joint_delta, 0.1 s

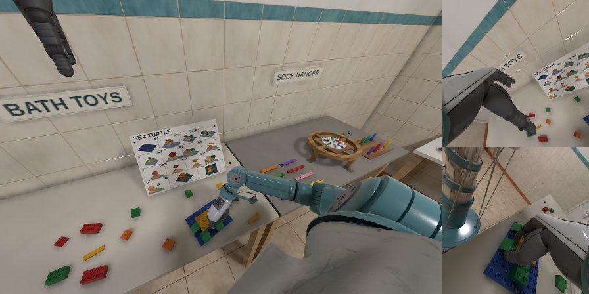R joints 11 46 -27 106 77 -71 -66, 332 -221 27, 0 0 -100, 1 100 0, 15, tips 16 25 124, 15 67 125, 7 45 63. L joints 122 -5 -57 62 64 -114 59, 471 -32 598, 0 0 -100, -100 0 0, 96, tips 15 12 123, 21 -106 124, 4 -106 125. Torso joints 386. Base. Camera 109 -54 635, 61 -50 -62, -63 -77 0

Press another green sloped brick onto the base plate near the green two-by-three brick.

R499500500500500501501501t500500500i500501500m500500501 L501500500499500500500500 B500500500
